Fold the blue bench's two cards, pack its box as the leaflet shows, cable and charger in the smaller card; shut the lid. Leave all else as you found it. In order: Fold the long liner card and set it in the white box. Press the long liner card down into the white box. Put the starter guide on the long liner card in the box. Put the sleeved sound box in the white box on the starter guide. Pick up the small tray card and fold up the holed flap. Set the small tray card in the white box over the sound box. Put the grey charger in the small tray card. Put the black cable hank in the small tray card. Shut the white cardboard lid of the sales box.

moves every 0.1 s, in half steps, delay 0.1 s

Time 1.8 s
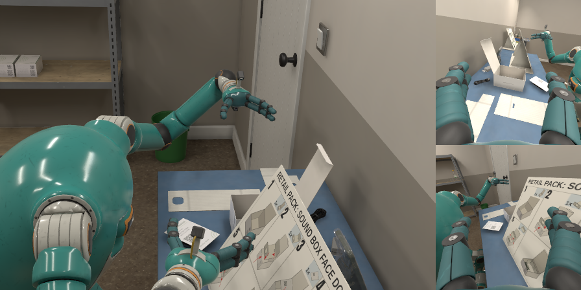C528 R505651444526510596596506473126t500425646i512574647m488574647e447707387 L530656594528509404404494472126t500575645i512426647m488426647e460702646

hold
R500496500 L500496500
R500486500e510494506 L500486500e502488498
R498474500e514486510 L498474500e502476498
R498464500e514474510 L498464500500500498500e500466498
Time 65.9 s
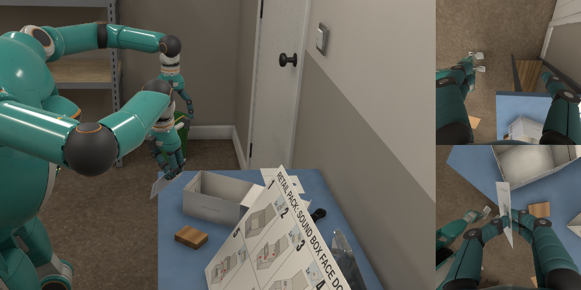C528 R477671536506598518582505443000t500495643i512506647m488507646e453612456 L470682648500600500599500511118t500568646i512433647m488433647e407628688

R479484534481436500500
R479484534482438502500
R479484534484438503500t500513494i500480488
R479484534487436506500
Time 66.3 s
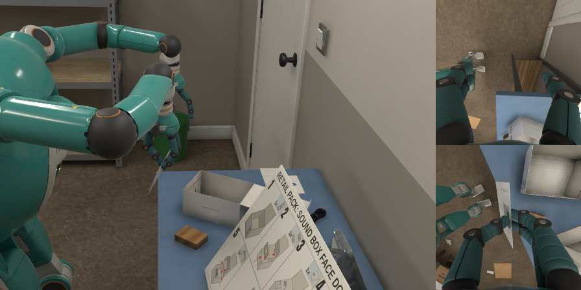C528 R472667543500600505599501487000t500495643i512506647m488507646e459610468 L470682648500600500599500511118t500568646i512433647m488433647e407628688

R481484533488436510500
R481484533492436513500
R481484533492436513500
R481484533492436513500
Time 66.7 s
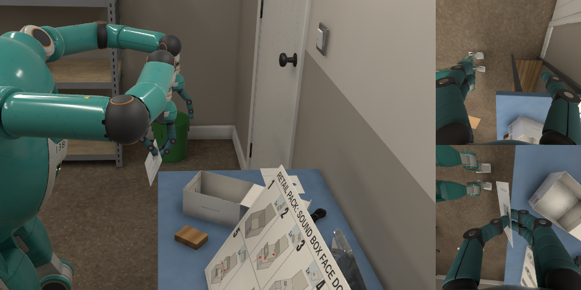C528 R468664550491600496594509534000t500495643i512506646m488507646e463609480 L470682648500600500599500511118t500568646i512433647m488433647e407628688

R479484534490436514500
R479486534490436514500e504474566
R481488531492440513500e500464561
R490492520496464508500e497476539
